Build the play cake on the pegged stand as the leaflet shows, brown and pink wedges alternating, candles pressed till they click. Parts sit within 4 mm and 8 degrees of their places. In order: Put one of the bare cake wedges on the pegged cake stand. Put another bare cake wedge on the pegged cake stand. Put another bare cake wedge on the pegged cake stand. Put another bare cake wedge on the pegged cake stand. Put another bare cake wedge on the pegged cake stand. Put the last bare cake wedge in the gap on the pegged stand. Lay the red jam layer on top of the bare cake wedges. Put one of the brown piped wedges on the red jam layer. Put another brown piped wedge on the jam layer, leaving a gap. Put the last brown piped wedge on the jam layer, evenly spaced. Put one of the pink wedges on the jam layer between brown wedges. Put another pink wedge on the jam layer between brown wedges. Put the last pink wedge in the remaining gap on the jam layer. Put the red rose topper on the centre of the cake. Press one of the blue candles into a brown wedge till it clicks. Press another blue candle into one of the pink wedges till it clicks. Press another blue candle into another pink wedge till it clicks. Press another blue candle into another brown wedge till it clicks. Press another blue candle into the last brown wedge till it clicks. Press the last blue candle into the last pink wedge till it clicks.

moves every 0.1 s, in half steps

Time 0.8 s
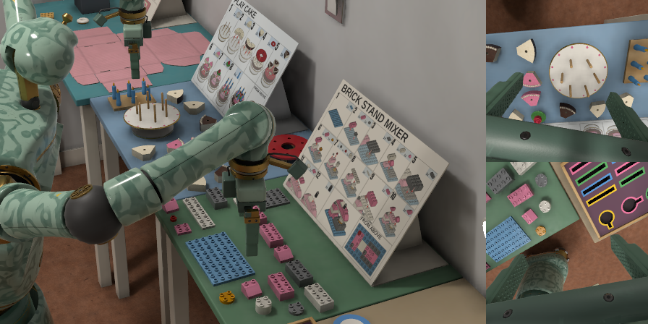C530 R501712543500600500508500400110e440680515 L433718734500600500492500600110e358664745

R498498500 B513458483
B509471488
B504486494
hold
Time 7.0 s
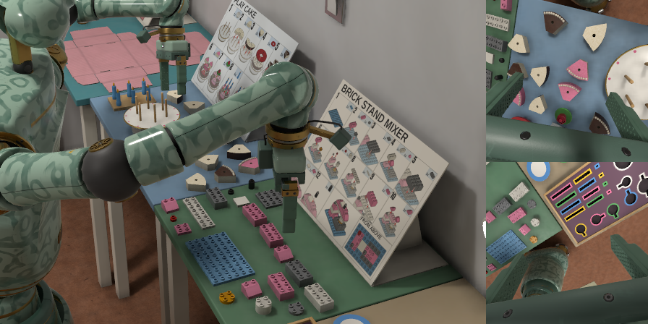C530 R516687530500600500505500400110e451655508 L456727720501594465458532585110e383682749

L558518433511512505500e598536496
L557504437516510502500e597514488
L554496445520510502500e587494486
L551490452522508499500e582480480
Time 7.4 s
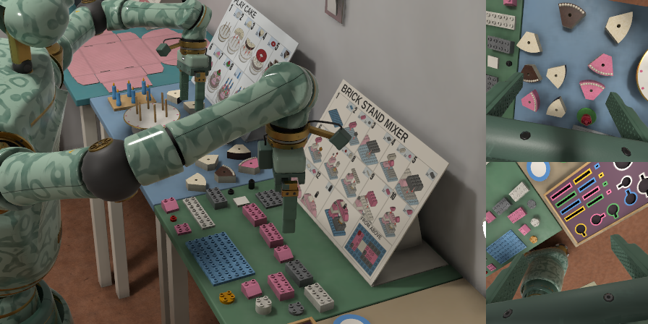C530 R516687530500600500505500400110e451655508 L470729706495597478465519592110e403686747

L544484461524506497500e568476480
L537480469524504495500e558472479
L532480478521504493500e546472480
L526482485517502494500e538476481
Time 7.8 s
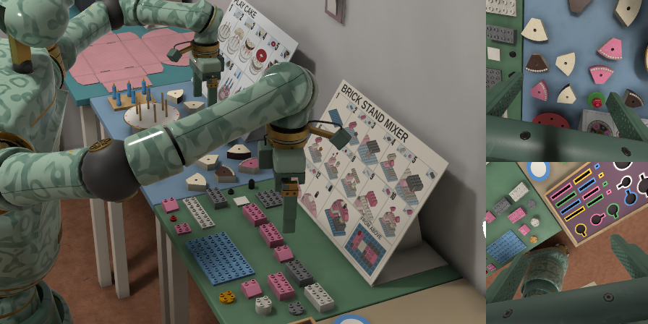C530 R516687530500600500505500400110e451655508 L478726700498600494469505595110e417680743

L517486488514502496500e525480487
L509490493510502497500
hold
hold
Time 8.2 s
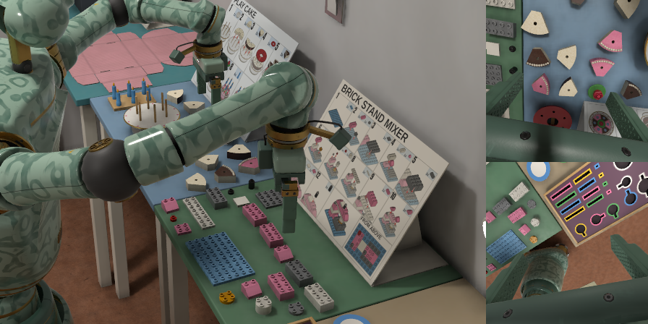C530 R516687530500600500505500400110e451655508 L480724699500600500469500595110e420677741

hold
L498504500500500500460
L498514500500500500460
L498536500500500500460
L498560500498500500482
